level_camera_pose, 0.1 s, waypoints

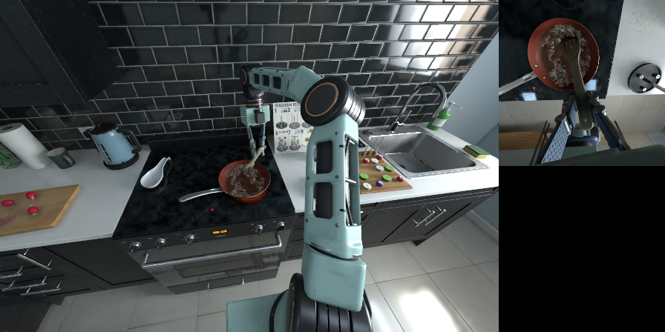R 35 438 578, 9 97 -23, 91 1 41, 23. Base. Camera 671, 0 67 74, 100 0 0
R509610395509597477591501541023 B500500500

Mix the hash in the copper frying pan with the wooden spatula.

R514610392507596473596501528000
